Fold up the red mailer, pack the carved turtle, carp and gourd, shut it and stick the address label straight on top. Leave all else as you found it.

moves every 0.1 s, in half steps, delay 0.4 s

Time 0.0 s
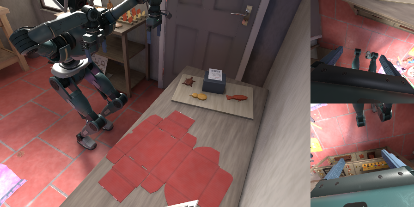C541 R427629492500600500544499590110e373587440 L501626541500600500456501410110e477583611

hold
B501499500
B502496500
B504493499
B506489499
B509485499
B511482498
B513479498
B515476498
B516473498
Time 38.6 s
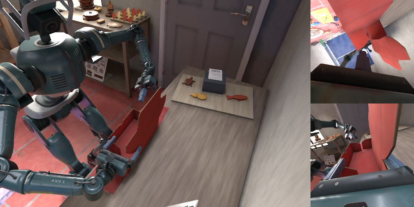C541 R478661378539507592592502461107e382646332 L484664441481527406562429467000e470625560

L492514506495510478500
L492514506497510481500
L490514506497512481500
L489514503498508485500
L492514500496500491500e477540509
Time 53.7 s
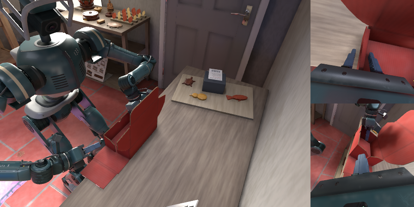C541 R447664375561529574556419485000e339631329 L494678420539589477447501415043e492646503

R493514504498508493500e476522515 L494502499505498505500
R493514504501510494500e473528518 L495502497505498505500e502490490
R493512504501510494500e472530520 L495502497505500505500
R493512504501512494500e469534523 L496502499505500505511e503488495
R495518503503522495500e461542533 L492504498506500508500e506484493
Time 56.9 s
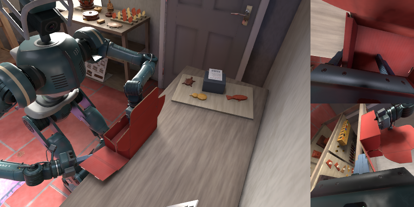C541 R443675369582520554517402510008e324663354 L486681417510599496447502415085e494638493

R557462496475478492514
R565470502473478491500
R568476509473480491515
R568482515473480491500
R563488522475482492512 L501518504
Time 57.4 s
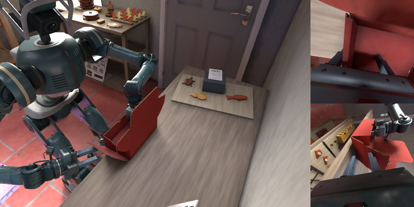C541 R451663366573527563506406534040e340661342 L486681417510599496447502415085e494638493

R536500538474494498500
R508512551472508503500
R501514546470514505500
R509510529470514505500
R512510517469516507500
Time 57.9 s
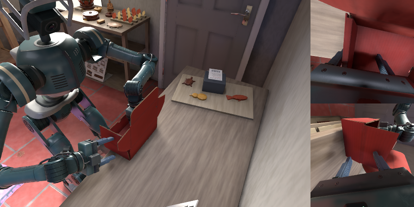C541 R468658372563540567491419557068e362661338 L486681417510599496447502415085e494638493

R510510509469518507500
R509510504469518507500
R510510502471518509496
R510512500470520511500
R509512496470520511494
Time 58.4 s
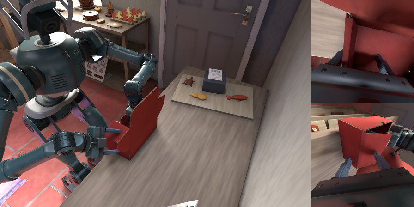C541 R469661380568558546503436576068e365657335 L486681417510599496447502415085e494638493

R510512494472520512500
R507514496474520512497
R507518496474520512500
R508522494474522514496
R509526490475522516500
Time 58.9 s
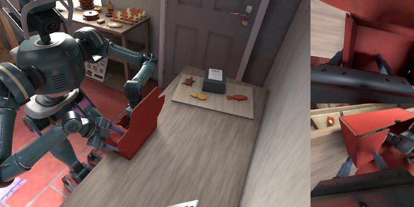C541 R471663380567572516522460589063e377656336 L486681417510599496447502415085e494638493

R507530489475520516493e550488513
R503530486478518515500e538478503
R500524485483514510488e526474496
R496518484488510507500e512478493
R496512484493506504484e502482490
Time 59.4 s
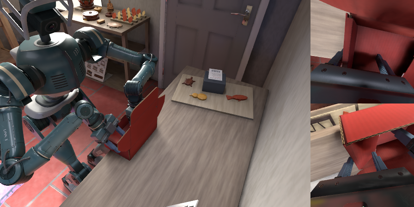C541 R473669379558580485543485589052e392655340 L486681417510599496447502415085e494638493

R496506484497502503500e497482489
R493504486e491484487
R494504484500502502490
R497506487500502502490
R499506489497502503490
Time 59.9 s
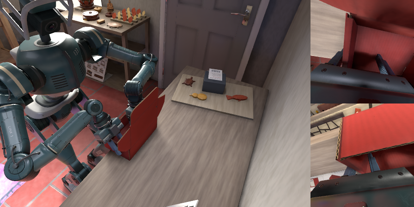C541 R472673376550581470552499585027e395649339 L486681417510599495447501415085e494638493

R498506491497502505490
R500508494497502505491
R501508494497502503492
R503508497497502503494
R502508499498502501495
